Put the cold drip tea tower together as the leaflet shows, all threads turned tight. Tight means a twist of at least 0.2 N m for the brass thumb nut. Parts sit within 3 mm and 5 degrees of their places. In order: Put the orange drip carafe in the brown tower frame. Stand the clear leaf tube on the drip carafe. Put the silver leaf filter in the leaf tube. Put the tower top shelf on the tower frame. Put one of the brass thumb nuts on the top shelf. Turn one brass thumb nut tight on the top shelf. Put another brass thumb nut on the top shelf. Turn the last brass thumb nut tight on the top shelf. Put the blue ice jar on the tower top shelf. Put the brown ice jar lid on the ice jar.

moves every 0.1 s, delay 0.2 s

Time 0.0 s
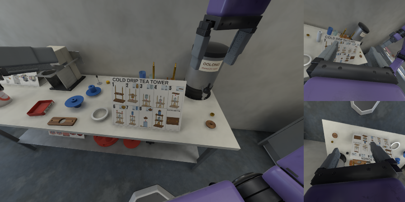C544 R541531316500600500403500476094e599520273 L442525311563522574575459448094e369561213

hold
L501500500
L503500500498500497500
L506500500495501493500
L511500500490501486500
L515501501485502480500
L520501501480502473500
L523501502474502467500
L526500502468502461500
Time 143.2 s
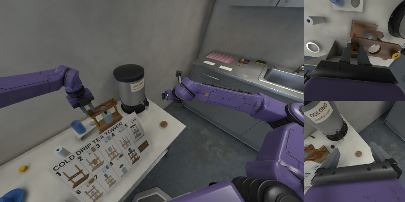C544 R527601363484574565597500525094e614568297 L417610341500600500579500561023e397534262

L501502499500580500500
L501502499500581500500
L501502499500581500500
L501502499500581500500
L501502499500581500500
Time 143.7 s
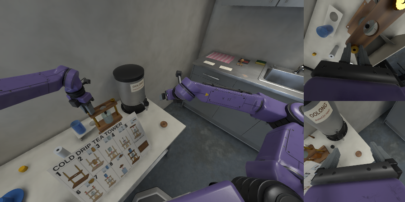C544 R527601363484574565597500525094e613568297 L417610341500600500593500462023e395536262

L501502499500581500500
L501502499500581500500e498502500
L501502499500580500500
L500502499500580500500
L500502499500580500500
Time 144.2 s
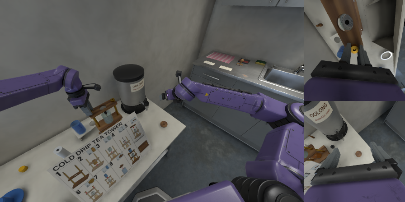C544 R527601363484574565597500525094e614568297 L417610341500600500514500401023e394538262

L500502499500577500500
L500502500500558500500
L500502500500535500500
hold
hold
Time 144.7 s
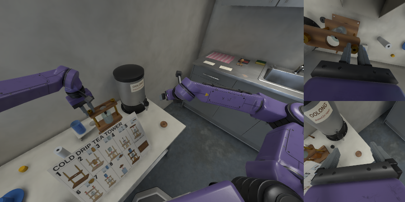C544 R527601363484574565597500525094e613568297 L417610341500600500428500431023e393539262

hold
hold
L500502500500500500512
hold
L500501500500496500500
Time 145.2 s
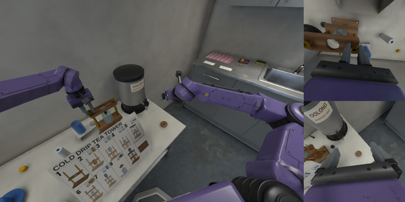C544 R527601363484574565597500525094e613568297 L417610341500600500422500437028e393539262

L500500499500477500500
L500499499500454500500
L500499500500436500500
L500499500500426500500
L500500500500422500500e504495499
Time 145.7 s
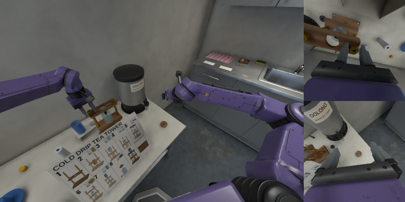C544 R527601363484574565597500525094e613568297 L417610340500600500441500419035e393540262

L500500500500420500500
L500500500500420500500
L500499500500420500500
L500499500500420501500
L500499500500420501500
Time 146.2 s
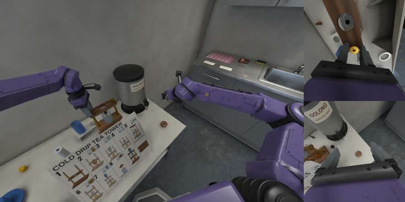C544 R527601363484574565597500525094e613568297 L417610340500600500538500407035e394538262

L500500500500420500500
L500500500500420500500e505493500
L500500500500420500500
L500500500500420500500
L500500500500420500500
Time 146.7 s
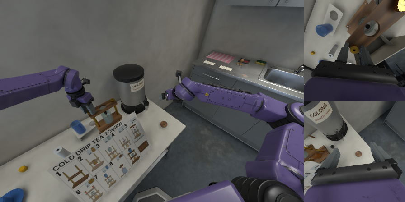C544 R527601363484574565597500525094e613568297 L417610341500600500599500486035e395537262

L500499500500420500500
L500499500500420500500
L500500499500420500500
L500500499500420500500e509492500
L501500500500420500500
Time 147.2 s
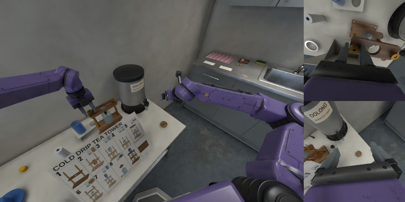C544 R527601363484574565597500525094e613568297 L417610341500600500562500579035e397534262

L500499500500420500500
L500499500500420500500
L500499500500420500500
L500500500499420500500
L500500500500420500500
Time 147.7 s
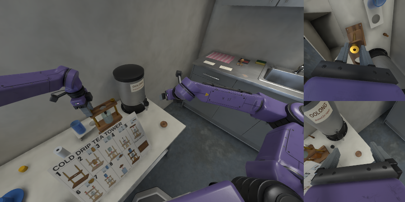C544 R527601363484574565597500525094e613568297 L417610341500600500463500593035e400531262

L500500500500424500500e513490501
L500499500500443500500
hold
hold
L500500500500495500465
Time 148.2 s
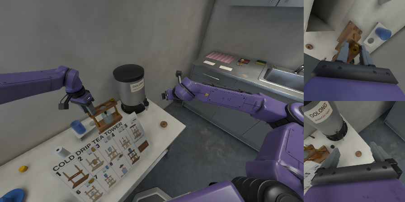C544 R527601363484574565597500525094e613568297 L418610341500600500403500525035e404528262

hold
hold
hold
L501500500500504500500
L501500500500523500500
L501500500500546500500
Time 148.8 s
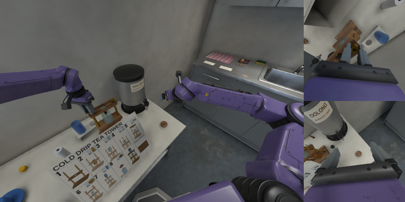C544 R527601363484574565597500525094e614568297 L417610341500600500401500517023e405528262

L501500499500565500500
L501500499500575500500
L501500500500579500500
L501500500500580500500
L501500500500580500500
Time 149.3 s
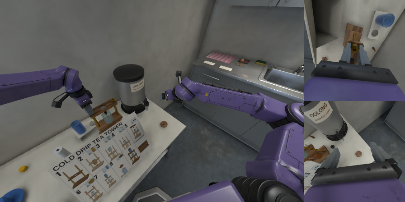C544 R527601363484574565597500525094e614568296 L417610340500600500431500573023e402530262

L501500500500580500500
L501500500500581500500e494506500
L501500500500581500500
L501500500500581500500
L501500500500580500500
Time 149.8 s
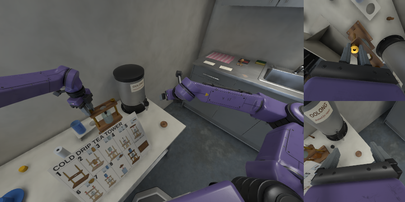C544 R527601363484574565597500525094e614568297 L418610341500600500528500596023e398533262

L501500500500580500500
L501500500500580500500
L501500500500581500500
L501500500500581500500
L501500500500580500500
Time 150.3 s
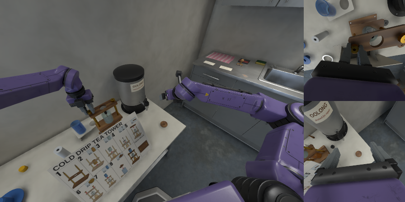C544 R527601363484574565597500525094e614568297 L418610340500600500597500524023e396535262

L501500500500580500500e498502500
L501500500500580500500
L501500500500580500500
L501500500500580500500
L501500500500580500500
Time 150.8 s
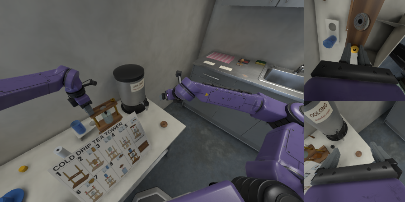C544 R527601363484574565597500525094e614568297 L417610340500600500569500428023e395537262

L501500500500580500500
L501500500500580500500
L501500500500581500500
L501500500500577500500
L501500500500557500500
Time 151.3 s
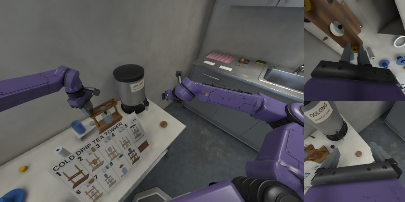C544 R527601363484574565597500525094e614568296 L417610340500600500473500404023e393539262

L501500500500534500500
hold
hold
hold
hold
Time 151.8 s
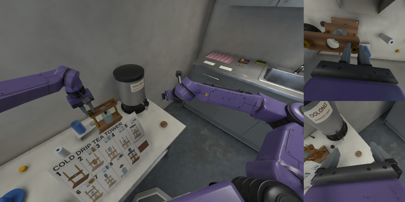C544 R527601363484574565597500525094e614568297 L417610341500600500423500437023e393540262

L501500500500500500512
hold
hold
hold
L500500499500496500500
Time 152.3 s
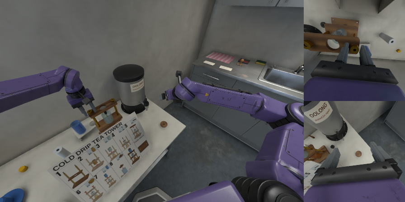C544 R527601363484574565597500525094e613568297 L417610341500600500422500437035e392540262

L500500499500477500500
L500500500500454500500e502496499
L500500500500435500500
L500500500500425500500
L500500500501422500500
L500500500501421500500
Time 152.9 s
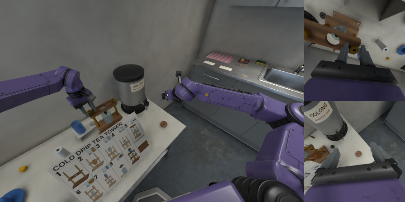C544 R527601363484574565597500525094e613568297 L418610341500600500448500414035e393539262

L500500500501420500500
L500500500500420500500e505495500
L500500500500420500500
L500500500500420500500
L500499500500420500500
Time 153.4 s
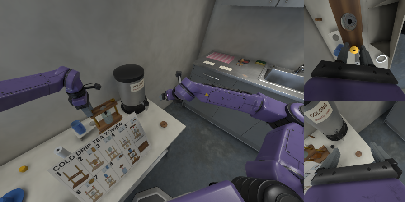C544 R527601363484574565597500525094e613568297 L418610341500600500547500412035e394538262

L500499500500420500500
L499500499500420500500
L500500500500420500500e506493500
L500500500500420500500
L500500500500420500500
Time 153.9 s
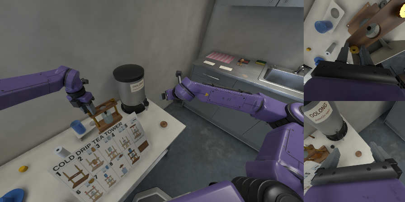C544 R527601363484574565597500525094e613568297 L417610341500600500600500496035e395536262

L500500500500420500500
L500500499500420500500
L500500499500420500500
L500500500500420500500
L500499500500420500500e510491500
